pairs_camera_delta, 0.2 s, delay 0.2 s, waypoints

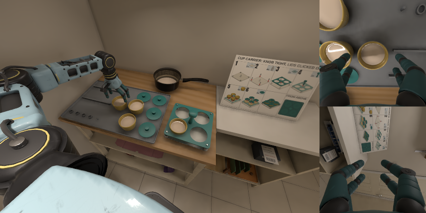R 539 187 341, 44 -52 73, 9 -78 -62, 36, tips 19 -26 131, 19 26 131, -19 26 131, -19 -26 131. L -241 -59 710, 0 66 75, -96 -21 19, 98, tips 18 57 131, 19 -57 131, -19 -57 131, -19 57 131. Base. Head 32 49. Camera 1010, 0 -66 -75

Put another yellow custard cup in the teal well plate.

R: position x=+0 y=+0 z=+0 rotation rx=-0.6 ry=+0.2 rz=+0.1 grip=-1 thumb thumb_x=+0 thumb_y=+0 thumb_z=+0 index index_x=+0 index_y=+0 index_z=+0 middle middle_x=+0 middle_y=+0 middle_z=+0 ring ring_x=+0 ring_y=+0 ring_z=+0 | L: position x=+0 y=+25 z=+29 rotation rx=-0.2 ry=+0.1 rz=+0.3 grip=+1 thumb thumb_x=+0 thumb_y=+0 thumb_z=+0 index index_x=+0 index_y=+0 index_z=+0 middle middle_x=+0 middle_y=+0 middle_z=+0 ring ring_x=+0 ring_y=+0 ring_z=+0 | base forward=+0 left=+0 turn_left=+0.0
